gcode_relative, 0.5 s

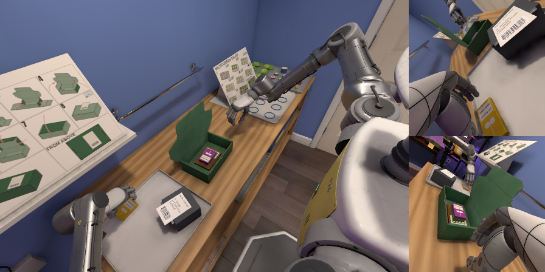R 551 -355 123, 10 18 -98, 50 84 21, 27, tips 15 29 134, 25 72 136, 7 73 135, -11 72 131. L 696 285 61, 29 -4 -96, -4 100 -5, 77, tips 11 -5 134, 25 -98 136, 7 -98 136, -11 -99 131. Base. Camera 202 338 762, 46 -55 -69, -80 -60 -5

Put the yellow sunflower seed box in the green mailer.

T1 G91 G1 X0.0 Y0.0 Z0.0 A0.0 B0.0 C0.0 S27.1
T2 G91 G1 X0.2 Y-2.4 Z-1.7 A-0.1 B0.3 C0.0 S96.3
T2 M100 (thumb) -1.7 9.9 -0.1
T2 M100 (index) 0.4 -11.4 0.1
T2 M100 (middle) -0.1 -12.0 0.1
T2 M100 (ring) 0.0 -12.1 0.1
